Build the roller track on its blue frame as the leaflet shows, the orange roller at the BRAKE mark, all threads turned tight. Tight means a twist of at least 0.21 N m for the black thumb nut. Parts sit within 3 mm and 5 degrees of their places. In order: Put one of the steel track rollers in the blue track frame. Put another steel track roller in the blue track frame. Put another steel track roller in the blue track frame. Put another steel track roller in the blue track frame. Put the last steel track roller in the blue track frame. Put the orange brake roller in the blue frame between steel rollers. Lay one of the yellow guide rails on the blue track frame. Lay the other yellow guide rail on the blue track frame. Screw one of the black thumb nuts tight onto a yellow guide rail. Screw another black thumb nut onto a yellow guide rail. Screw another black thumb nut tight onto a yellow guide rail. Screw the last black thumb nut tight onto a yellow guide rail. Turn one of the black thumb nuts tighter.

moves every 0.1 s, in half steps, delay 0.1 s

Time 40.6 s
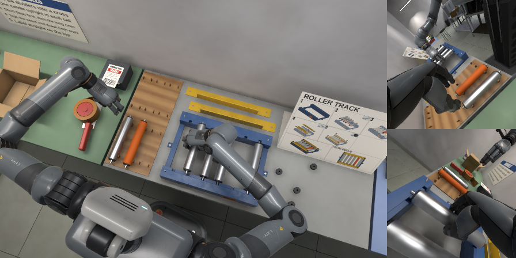C569 R502783340500600500405499530031t517524623i526572625m506572624r486543556e571728260 L415753372500600500411500546043t517483624i526424625m506424625r487460566e348703313

Rt502524493
Rt502525492m500487496
R500498500
R500502500
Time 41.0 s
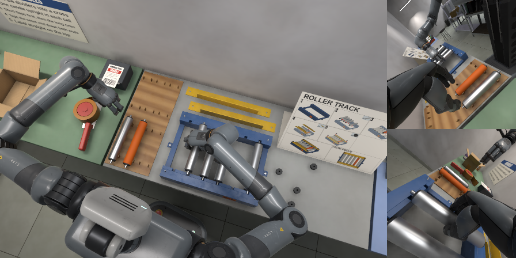C569 R503783340500600500405500530031t517524623i526572625m506572624r486543556e572728260 L415753372500600500411500546043t517483624i526424625m506424625r487460566e348703312

R500508500
R500514500
R502518499
R502518499e499502503
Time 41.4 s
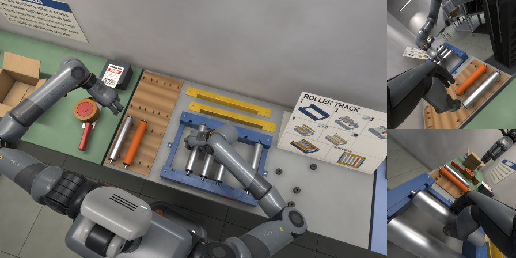C569 R503785340500600500405500530031t517524623i526572625m506572624r486543556e571729260 L415753372500600500411500546043t517483624i526424625m506424625r487460566e348703312

R500518500e499500503
R500518500
R499520498t502519495i499490498m500490497
R501516497t501506499i500497499m500497499
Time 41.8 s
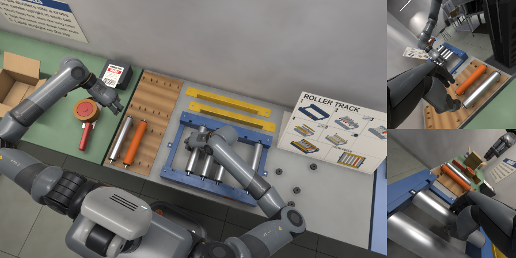C569 R503790340500600500405500530031t517524623i526572625m506572624r486543556e571730260 L415753372500600500411500546043t517483624i526424625m506424625r487460566e348703312

R502508499t500499500i500501500m500501500
R500502500t500499500i500501500m500501500
Rt500498500i500502500m500502500
Rt500498500i500502500m500502500
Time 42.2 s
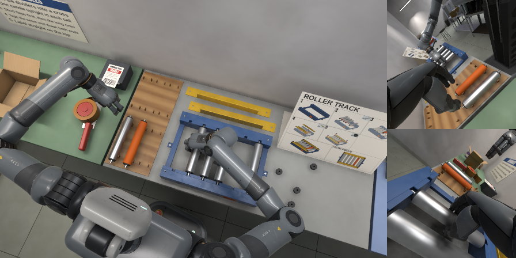C569 R503792340500600500405500530035t517522623i526574625m506574625r486543556e570731260 L415753372500600500411500546043t517483624i526424625m506424625r487460566e348703312

Rt500494500i500504500m500504500r500499502
Rt500495500i500503500m500503500r500499505
Ri500501500m500501500r500497506
R502490499t500499500r500498506
